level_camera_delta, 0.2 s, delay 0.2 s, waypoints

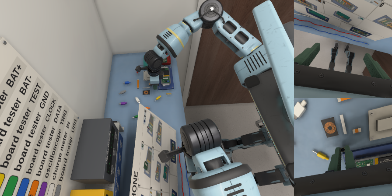R -20 763 578, -1 100 0, -1 0 100, 11. L 87 580 132, 0 100 0, -5 0 100, 110. Base. Camera 796, -7 83 55, 100 9 0

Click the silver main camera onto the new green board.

R532468522499500500489 L500500500 B500500500
